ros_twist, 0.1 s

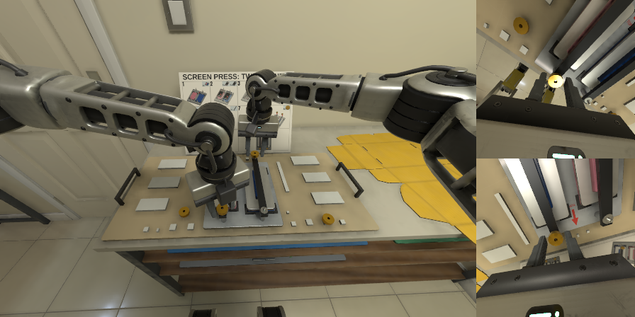R 526 -70 902, 0 0 -100, 10 100 0, 35. L 326 29 902, 0 0 -100, 44 -90 0, 35. Base. Camera 124 -2 1232, 75 -2 -66, -3 -100 0

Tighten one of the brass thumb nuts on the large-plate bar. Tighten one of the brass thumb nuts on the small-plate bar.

right_twist: {linear: {x: 0.000, y: 0.000, z: 0.000}, angular: {x: -0.01, y: 0.02, z: 2.06}}
right_gripper: {position: 0.035}
left_twist: {linear: {x: 0.000, y: 0.000, z: 0.000}, angular: {x: -0.04, y: 0.00, z: 2.09}}
left_gripper: {position: 0.035}
cmd_vel: {linear: {x: 0.000, y: 0.000}, angular: {z: 0.00}}
